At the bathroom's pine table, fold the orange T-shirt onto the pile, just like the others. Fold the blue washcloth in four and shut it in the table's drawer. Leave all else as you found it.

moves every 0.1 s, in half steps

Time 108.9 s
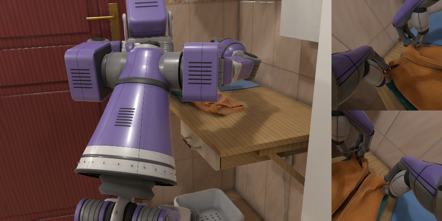C520 R536606668489598516447480583002t515541623i522558626m504559625r488552622e573573570 L507606658503598520487520403001t516458623i521441625m504442625r488447621e428558610

R503518510492500494500 L505520509490502501500
R504516507494500493500 L504516507492500500500
R501508504 L501508504
L501504502
hold
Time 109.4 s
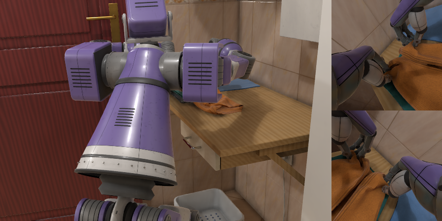C520 R537609669493599512446486583002t515541623i522558625m504559625r488552622e569572572 L508609659502599514487514402001t516458623i521441625m504442625r488447621e430560610

R501502502
L500500500
hold
R500500500498500501500
hold
R499502502498500499500t502516493i499487495m500494498 L501502502496500501500t501484493i499511496
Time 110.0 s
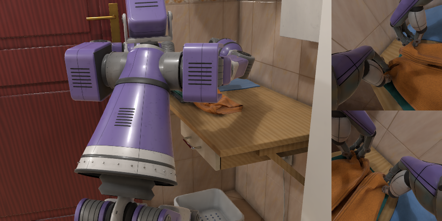C520 R537609669493599511446487583002t515541623i522558625m504559625r488552622e569572573 L508609659502599514487514402001t516458623i521441625m504442625r488447621e430560610

R497506505495500497500t501508497i499492497m500496499r500503500 L501504502492500502500t500493497i499507498m500503499r500497500
R495506505493500496500t500496500i499500499m500501500r500508500 L501504504490500503500t499505501i499500500m500498500r500493500
R497504505493502496500t500492501i499503500m500503500r500508500 L502504506490500501500t499509501i500498500m500497500r500492500
R496504507493502496500t500490501i499505500m500505500r500508500 L502502506490500501500t499511501i500495500m500494500r500492500
R498502507492500494500t500490501i500506500m500505500r500505500 L499500504490500501500t499511501i500493500
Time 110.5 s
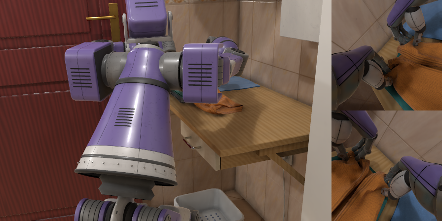C520 R536610670496600505447494584012t515534623i521561625m504562625r488562622e564570576 L509610660501600505487505401014t515468624i521440625m504438625r488438621e432560610

R495502505493500496500t500489501i500507500m500505500r500505500 L499500504492500502500t500506501i500492501m500496501r500496500
R497502505495500497500t500489501i500507500r500504500 Lt500503500i500492501m500497500r500496500
R497502505t500488501i500508500m500505500r500505500 L501500504498498501500t500503500i501491501m500495500r500495500
R497502505t500489501i500507501 L501502504i501492501
R497502505t500489500i500508500m500505500r500505500 L502502506t500504500i500492500m500496500r500496500
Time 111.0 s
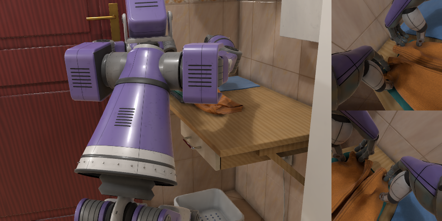C520 R535610671498600501446498584033t515522624i521571625m504568625r488568622e558568579 L508610660500600502487502401028t515474624i521430626m504432625r487432621e433559610

R497502505i500506500 Lt500504500i500494500m500497500r500497500
R497502505t501491500i500507500m500504500r500505500 L501502504t500505500i500492500m500496500r500495500
R497502505 Li500494500m500496500
R500502506t501492500i500506500m500505500r500505500 L501502504t500505500i500493500m500495500r500495500
R500502506t501494500i500499500r500503500
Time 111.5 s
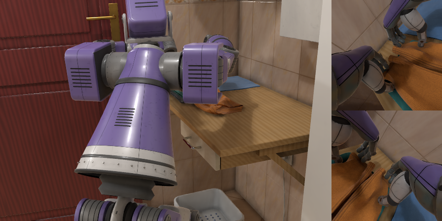C520 R535610673498600501446498584049t515514624i521580625m504574625r488575622e555567580 L509610661500600502487502401042t515480624i521422625m504426625r487425621e434560610

R497492503502500501500t500496500i500497500 L501492502502502499500
R500476500508500506500t500506500i500497500m500498500r500496500 L500476500508504500500i500499500
R505464496513498509500t501517499i500495500m500495500 L501462498514504498500i500501500e485480498
R508458490515496508500t501525496i500491498m500492498e554498477 L502456491516504498500i500504500e484474500
R514466475510496508500t501522496i500490499m500493499r500497500 L506466478512504499500i500504500
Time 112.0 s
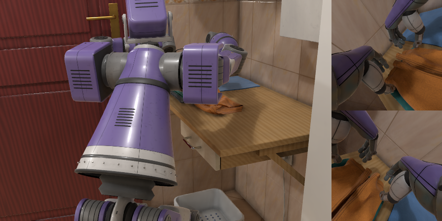C520 R535602672493599510445488583025t516530622i521571624m504570624r488572622e563567577 L509602661501599512484512402044t515482624i521422625m504424625r487424621e431556610

R525482456505496505500t499492502i500503501m500505501r500504500 L517482456508504498500i500504500
R535498438503494503500t499484503 L527498439504504499500i500502500
R538500434501494502500m500507501 L527500434502504499500
R539498431501494502500i500502500 L528500430500504500500e515490500
R537498432501492502500 L528500430500504500500
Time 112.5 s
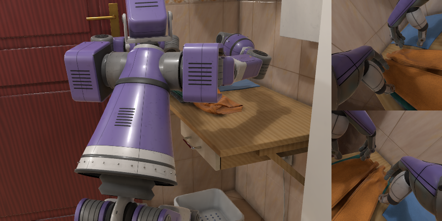C520 R544601655491599513442484580043t515518624i521576626m504576625r488576622e582571563 L515601644503599515481515403043t515482624i521424625m504424625r487424621e432555610

R539500431501492502500 L528498430501504502500
R536500436499494502500 L527498434
R535498440499494502500e543500447 L525500439500502500500
R531498446501494502500e538496450 L522500444502504499500
R528498451 L520500451
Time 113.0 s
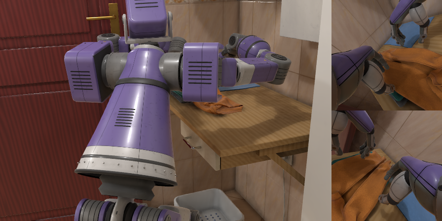C520 R553601639489598513438483576043t515518624i521576626m504576625r488576622e595572548 L522601628504599517478517404043t515482624i521424625m504424625r487424621e439554610

R524500458500496500500 L517498458500502500500
R517500470 L512500470e516490498
R507502488498498501500 Le506490498
R501500498 L501500498
hold
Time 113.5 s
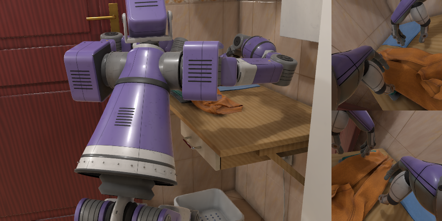C520 R555601634489599513436483575043t515518624i521576626m504576625r488576622e598572542 L524601623504599516477517404043t515482624i521424625m504424625r487424621e443553610

hold
hold
R504502491500498500500 L505502488
R509506481 L513506478
R515508471500498500500 L518506468498500501500
R516508467499496498500 L519506464
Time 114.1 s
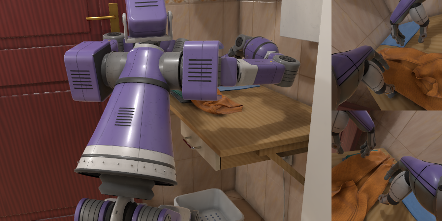C520 R557602631488599513436483575043t515518624i521576626m504576625r488576622e600573539 L526601619503599516477516404043t515482624i521424625m504424625r487424621e446553609

R517508464498496499500 L520508459498498501500
R518510460498496499500 L523510456498498501500
R519512457499494498500 L526510453498498501500
R523512454499494498500 L527510449498498501500
R524512452498494499500 L529510446496498501500e547504489
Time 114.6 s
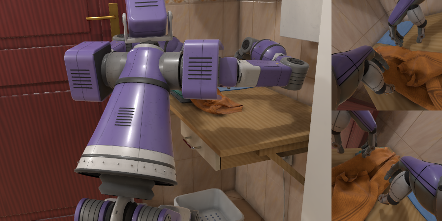C520 R562604620490599511432485572043t515518624i521576626m504576625r488576622e603573529 L532604607503599514479515403043t515482624i521424625m504424625r487424621e457555607

R523512450 L529510446e550488484
R522512450498494499500 L529512446498500501500e549488482
R522514450498494499500 L529514446498500501500
R522516452498494499500 L529518446496498501500
R521516455497494497500 L526518451496500501500
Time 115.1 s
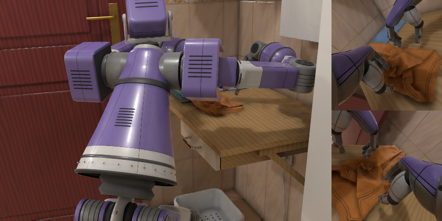C520 R568608606491599509428487569043t515518624i521576626m504576625r488576622e606572516 L539607592502599512480512403043t515482624i521424625m504424625r487424621e470555603

R519516455497492497500 L525518454496500501500
R517516458497492497500 L523518456496500501500
R517514462495494497500 L522518459
R516514467495496497500 L521516463498500501500
R513510472498496499500 L517512470498500499500
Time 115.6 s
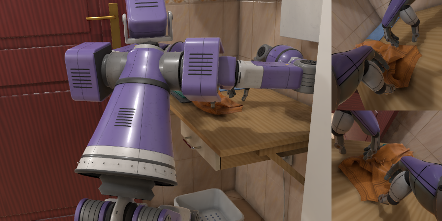C520 R572612596493600506424491565043t515518624i521576626m504576625r488576622e607570507 L545612581501600509480509402043t515482624i521424625m504424625r487424621e480559597

R510508476498496499500 L513510473e521502486
R505506486 L508506485498500501500
L503502495
R500500500
hold
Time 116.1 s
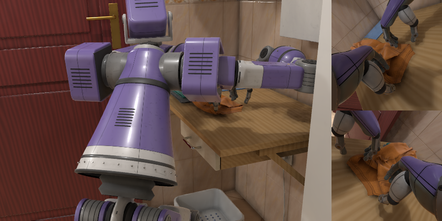C520 R574613593494600505423492563043t515518624i521576626m504576625r488576622e607569505 L547613577501600508480508402043t515482624i521424625m504424625r487424621e483560595

R500500500
R500504500 L501504502
R501510502502500499500 L501510502
R499514502 L501514504
R499516502 L499516504
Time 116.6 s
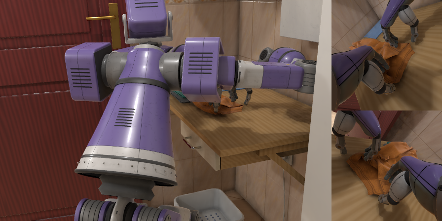C520 R574615593494600506423492563043t515518624i521576626m504576625r488576622e607570505 L547615578501600508480508402043t515482624i521424625m504424625r487424621e483560595

R499518502501500502500 L499518504
R499518502 L501516504
R498514501 L501514504
R498510501502500501500 L501512502e495518504
R500506500
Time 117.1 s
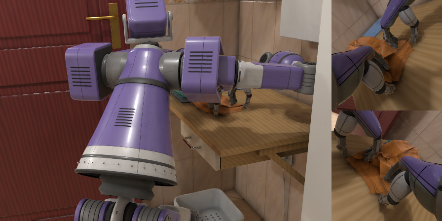C520 R573619593492599507423490563043t515518624i521576626m504576625r488576622e607571505 L547619579501600508480508402043t515482624i521424625m504424625r487424621e482563596

R500502500500500500500 L500502500
hold
R501500502
L500502500499500498500
R500502500
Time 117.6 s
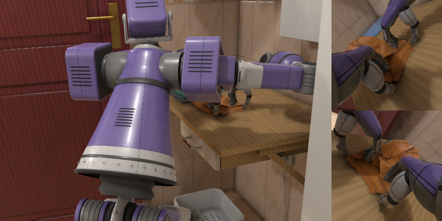C520 R573619593493600506423490563043t515518624i521576626m504576625r488576622e607571505 L547619579502600508480508402043t515482624i521424625m504424625r487424621e482564596

R500504500 L500504500
R500506500 L500506500
R500508500 L500506500
R500506500 L500506500
R500506500 Lm501500500
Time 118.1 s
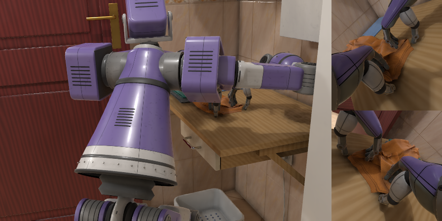C520 R573620593493600506423490563043t515518624i521576626m504576625r488576622e607571505 L547620579502600508480508402043t515482624i521424625m504424625r487424621e482565596

R498506501
R498508501 L500502500
hold
R500508500 L501502502
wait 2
Rt500502501i500499500m500499500r500497500 Lt500499500r500503500
Rt500507499i500496499m500498499r500494500 L501504502t501492499i500504500m500502500r500505500
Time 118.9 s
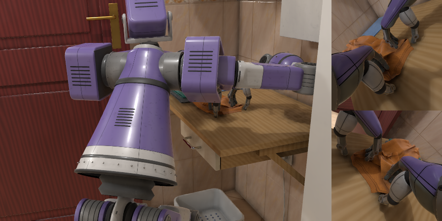C520 R573620593493600506423491563043t515518624i521575626m504576625r488575622e607571505 L547621579502600508480508402043t515482624i521424625m505424625r487425621e482565596

R499506502t501513498i500492499m500496499 L501504504t501486498i500507499m500503499
R497506503t501521496i500489498m500494499r500496500 Lt502479496i500511498m500506499r500504500
Rr500498500 L501502504i500509498m500506499r500504500
R498502501t501516496i500490498m500493499r500496500 Lt501486496i499509498m500508499r500504500
R498502501t501511497i500491498m500493499r500495500 L501502502t500490497i499508499m500508499r500505500
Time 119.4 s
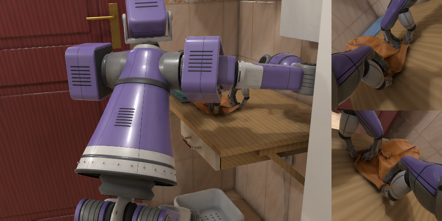C520 R573621594493600506423490563009t516541620i521562623m504568624r488568622e607571505 L547621579502600508480508402009t517459620i521438623m505431624r487432621e482565596

R499504502i500492498r500495500 L501504504m500507499r500504500
R499504502t500505499i500493499m500495500r500495500 Lt500494498i500505499m500506499r500504500
Rt500503499r500496500 L501502502t500495499i500505499m500505500r500504500
R498504501t500506499i499493499m500495500r500496500 L501504502t501494498i500506499m500505500r500504500
R499506502r500496500 L501504504t501493498
Rt500509497i500492498m501495499 Lt501492497i500508498m500505499r500504500
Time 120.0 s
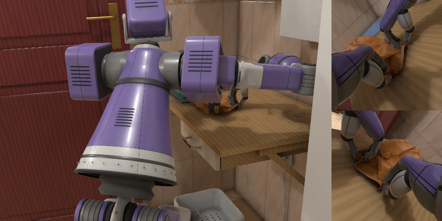C520 R572621595492599507423490563002t517543621i520558624m504562624r488560622e607572506 L548621580502600508480508402002t517456620i520441624m505438623r487439621e481565596

R501506502m501495499r500497500 L501504502
R499506502t501510496i500491497m500495499 L501506502t500491497m500505500
Rm500495499r500498500 L501506504i500509497m500504500r500502500
R498506501t500511496i499491497m500495499r500498500 Lt500490496r500502500
R499504502i499490497 L501504502t501489496i500510497m500503500r500502500
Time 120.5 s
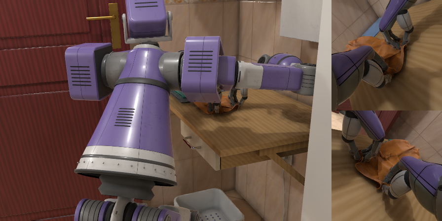C520 R572621595493599507423490563001t517543621i521558624m504560624r488556622e607572506 L548621581502600508480508402000t517456621i521441624m504442623r487442621e481565596

R497506503t500512495m500495498 L501504504r500502500
Rm500495498r500499500
R498504501i500489496m500495498r500499500 Lt500488495i499511496m500504499r500502500
Rt501513495 L501506502r500502500
R499506502
Rr500499500 Li499512496
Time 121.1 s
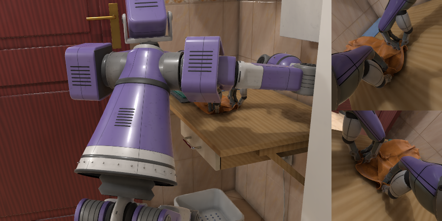C520 R571621595493600507423490563001t517543621i521558625m504559624r488554622e607572507 L548621581502600508480508402000t517456621i521441625m504443623r487444622e481565597

Rm501494498
hold
Lt501487495r500502500
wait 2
Lm500504499
Li500513495
R500504500 L499504502500500500500
R499496502501500502500 L497496505t501487494
R497486505t500514495 L494486508502500499500
R494476510501502504500i499488496 L491476511504500501500t500486494
R493470512504502505500r500499500 L489470513506500500500
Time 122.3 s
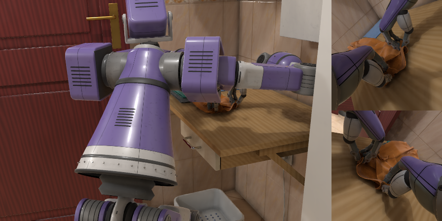C520 R570618596491599507424488564000t517543622i522558625m505558625r488554622e607572507 L547618583502600510480510403000t518456622i522442625m504444624r487446622e480564597

R493470512504504505500t500514494i499487495m500494498 L490468515506498498500
R492468517504504505500i499486495m500493498 L487466520508498498500r500501500
R489466522506506507500r500499500 L484464523508498500500m500504499
R488466524506506507500t500515494m500493497 L484464525508500500500
R488464524506506507500r500499500 L483462528510500497500e478470510
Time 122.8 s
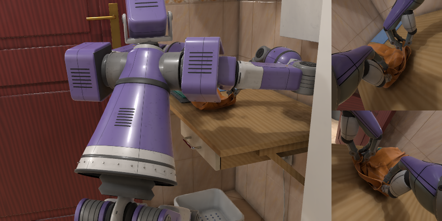C520 R568610601486598512427482566000t517543622i522558626m504558625r488553622e607572510 L543609588503599516481516403000t518456622i522442625m504444624r487447622e476558600

R487460527508506506500m500493497r500499500 L481460530510498497500e474466511
R487460527508508508500t500516493i498486495 L481460530510498499500i498513495
R485458529508508508500 L481458530510500499500
R485460529507506509500r500499500 L480458534510500499500
R484460531508506508500i499485494 L477458537512498499500e471458506
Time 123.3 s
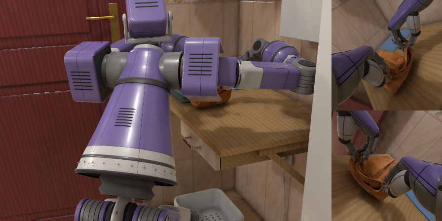C520 R564599609481596520433472569000t517543622i521558626m504557625r488552622e607572514 L538598597504597525481526405000t517456622i521441625m504445624r487447622e469551602

R480464534508506506500m500493497 L477462537512498497500e465438501
R480468534508508506500 L477464537510498497500e465430495
R479468537506508507500 L476466540510498499500e464446498
R481470536506506507500 L476466540510498499500e465468501
R479468537507506504500 L476466540510498499500e464478504
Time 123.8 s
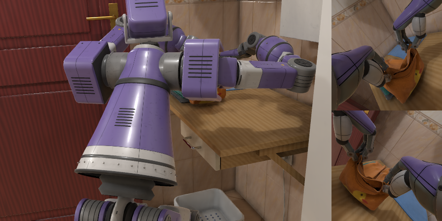C520 R559590619476593527439464571000t516543622i520558626m503557625r488551622e605572522 L532588608506594535484535408000t517456621i521441625m504444624r487447622e460537602

R479472535507506504500 L477470537508500500500e464482504
R480476533505506505500 L479474537506500498500
R482482534505506503500 L479478537506498498500
R483488536502506501500 L480486539504496499500
R483492536502504501500 L482492538504496499500
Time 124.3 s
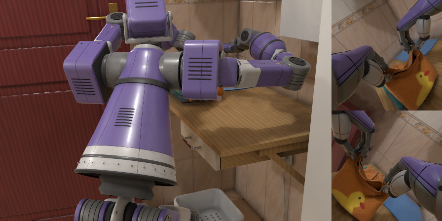C520 R554584628475591532444459572000t516543622i520558626m503557625r488551622e603572530 L527582618506591540485541410000t517456621i521441625m504444624r487447622e451534604

R484494533502504501500 L483494536
R485494529502504501500e491490527 L484494533502498499500
R487494527e492492523 L487494528
R489496522500504500500 L488494524500498500500
R494498514 L492496517
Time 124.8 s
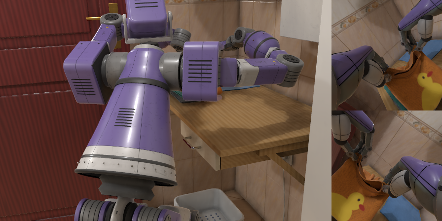C520 R550582636475591534447458574000t516543622i520558626m503557625r488551622e601571537 L523580627506591541487542410000t517456621i521441625m504444624r487447622e445535605

L498498507500498500500
hold
hold
hold
hold
hold
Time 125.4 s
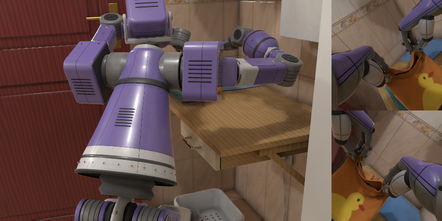C520 R550582637476591534447458574000t516543622i520558626m503557625r488551622e600571538 L523580627505591541488542410000t517456621i521441625m504444624r487447622e445535605

Le499512504
Le500542515
Le501560518
Le503564518
Le502562514
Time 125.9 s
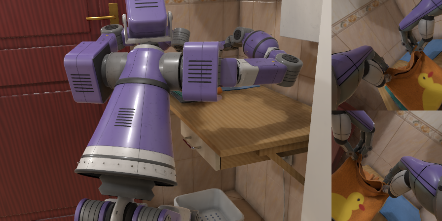C520 R550582637476591534447458574000t516543622i520558626m503557625r488551622e600571538 L523580627505591541488541410000t517456621i521441625m504444624r487447622e445545608

hold
hold
hold
hold
hold
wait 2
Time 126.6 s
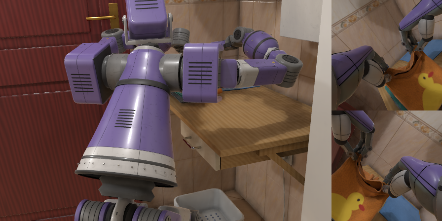C520 R550582637476591534447458574000t516543622i520558626m503557625r488551622e600572538 L523580627505591541488542410000t517456621i521441625m504444624r487447622e445549609

R496502507 L496502507
R492504517500502500500 L492506517
R490506525498504499500 L490508524500498500500
R491508527498504499500 L489508526
R487508528498504499500 L488510530500498500500
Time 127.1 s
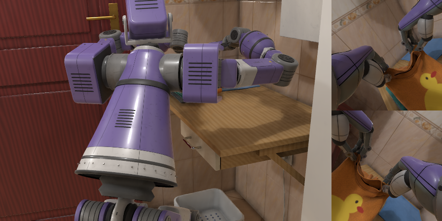C520 R548584642477592533449460576000t516543622i520558626m503557625r488551622e598572542 L521582632505591541489542410000t517456621i521441625m504444624r487447622e443551609

R488510532497504497500 L486512533498496501500
R485510535497504497500 L483512536
R485512537497504497500 L483514536498498501500
R485518535495504495500 L483518538496498499500
R487524535492502494500 L485524537492500500500e482508501
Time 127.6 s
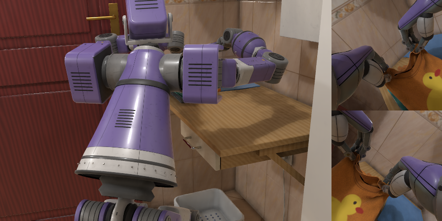C520 R545588651481594529450465579000t516543622i520558626m503557625r488551622e593572551 L517586642504592539491539408000t517456621i521441625m504444624r487447622e438554610

R487526535492500494500 L487526537490500501500
R485526537492500492500 L485526537488500501500
R487526535490502492500 L487526537488500501500
R487526535490502492500 L487528537488500501500
R486528533490500492500 L487528535487500499500
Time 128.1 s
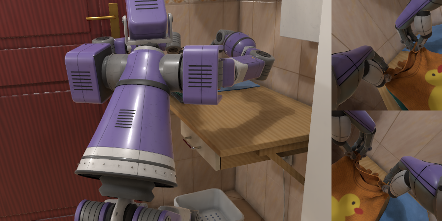C520 R541595660487597521448476582000t516543622i520558626m503557625r488551622e584571562 L513593651502596528490528405000t517456622i521441625m504444624r487447622e434557610

R486528533490500492500 L488528532487500499500
R487526528490500492500 L490526530488500501500
R490524525492500494500 L491524527488500501500
R492524523492500494500 L490524525488500501500t501486494
R492522523492500494500 L492522523490500501500e500504500
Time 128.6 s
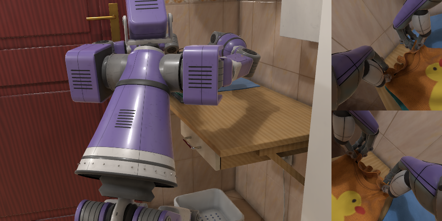C520 R539602667492599511447486584000t516543622i520558626m503557625r488551622e573570571 L511600658501599516490517402000t517456622i521441625m504444624r487447622e433561611

R493518519492500494500 L493520519492500500500e500502500
R494514514495500495500 L495516514494500500500
R496510509497502497500 L496510507
Rm501493497 L499504502498500501500
hold
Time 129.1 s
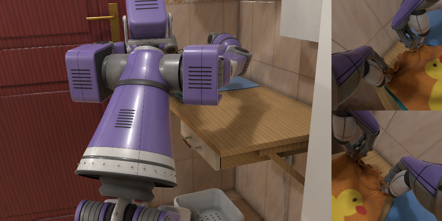C520 R538604669495600508447491584000t516543622i520558626m504557625r488551622e567569575 L510603661501599512490512401000t517456622i521441625m504444624r487447622e433561611

hold
Rt501517493 L500500500
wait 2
R499500502502500501500 L499502504502498499500
R498502507 L498504507
R496504509505502503500 L496506509504496499500
R496504509505502505500 L494506510
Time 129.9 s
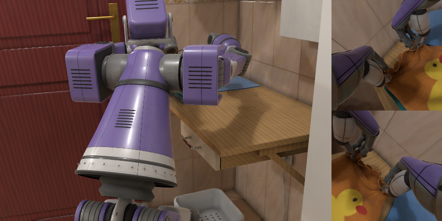C520 R537605671494599510448489584000t516543623i520558626m504557626r488551622e567570575 L509604662501599514492514401000t517456622i521441625m504444624r487447622e433562611

R498502509505504505500 L494506510504496499500
R497502511505504503500 L496504509
R496502509507502502500t501513495i500487496m501494497r500501500 L497502511504498501500t500490496i500511496m500503499r500499500
R496502507507500504500t500503499i500493498m500497499r500504500 L499500511508500500500t499500500i500505499m500499500r500496500
R498500507508500506500t499491501i500502499m500504499r500511500 L500500508510498499500t498511502i500498500m500495501r500491500
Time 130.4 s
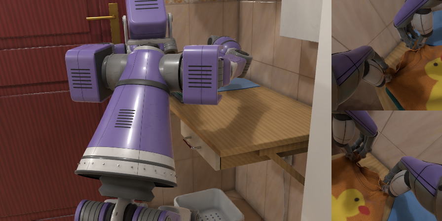C520 R536605673491598515450482585000t517542623i521558626m504557626r488552622e567572574 L508605665501598518494518402000t517456622i521441625m504444624r487446621e433563611

R497500505510500506500t498493501i500500499m500500499r500506500 L500500506510498499500t498510503i500499500m500497501r500494500
R497500505510500506500t498488502i500506500m500506500r500509500e512506492 L501502504510498499500t498516502i500492500m500492500r500492500
R497500505510500506500t499494501i500503500m500502500r500502500 L499502504513498501500t499506501i500498500m500498500r500498500
R497500505510500506500t500492500i500507500m500507500r500507500 L499500504513498501500t500507500i500494500m500493500r500494500
R497500503510500506500t500499500i500501500m500501500r500501500 L499500504510498499500t500501500i500499500m500498500r500498500
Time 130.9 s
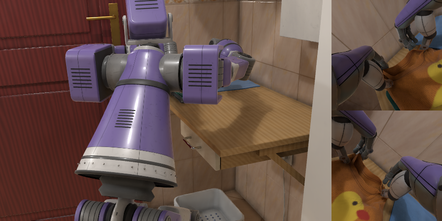C520 R535605675486596524451472583016t515531624i521562625m504562625r488563622e569574573 L508605667501596528496528404018t515470624i521437625m504437625r487437621e433564611

R499500504508500506500t500495500i500506500m500506500r500506500 L500500506510498499500t500506500i500493500m500493500r500493500
R499498504508500506500t500494500i500507500m500507500r500507500 L500500506510498499500t500505500i500494500m500494500r500494500
R496500509507500504500 L498502507508498500500m500495500
R495502514507500502500 L493502512506498500500
R494504516505500503500 L490502515506496500500
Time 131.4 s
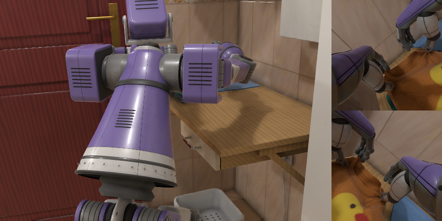C520 R535605677482594531452465580032t515524624i521571625m504571625r488571622e570577572 L508605669501594535498535407032t515476624i521430625m504429625r487429622e433565611

R495502518505500505500 L490500517506498500500t500501500
R495500518505500505500 L492502515506498500500e496496499
R497502518505500503500 L492502515506498500500
R495502518505500503500 L492500517506498500500
R495502518505500503500 L492502517506498498500
